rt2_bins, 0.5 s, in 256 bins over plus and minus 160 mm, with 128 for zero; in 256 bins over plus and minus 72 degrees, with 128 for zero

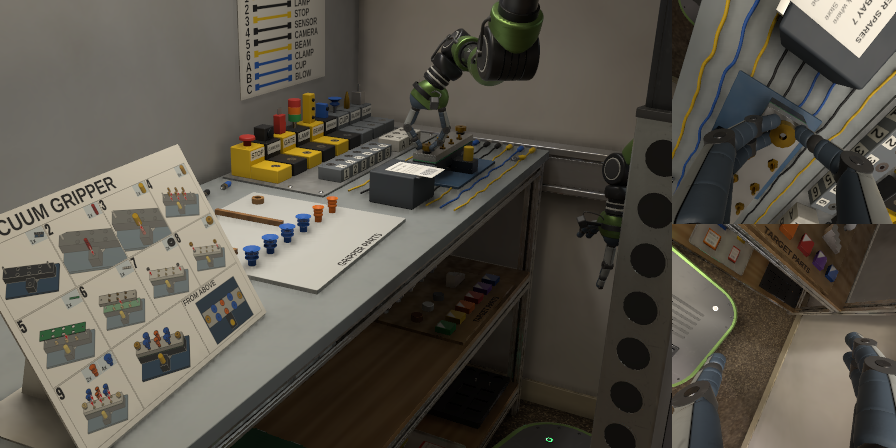R 147 -236 720, 44 -24 -87, 64 -60 49, 126, tips 0 -75 146, 12 74 147, -12 74 147. L 514 -56 958, 0 0 -100, 74 67 0, 17, tips 0 19 145, 12 -12 145, -12 -19 146. Base. Camera -614 1408 1440, 66 -67 -35, -71 -70 1

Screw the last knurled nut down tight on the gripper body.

0 128 128 128 128 128 128 0 128 128 128 128 128 128 128 128 128 128 128 128 128 128 128 198 128 138 130 128 121 129 128 118 130 128 128 128
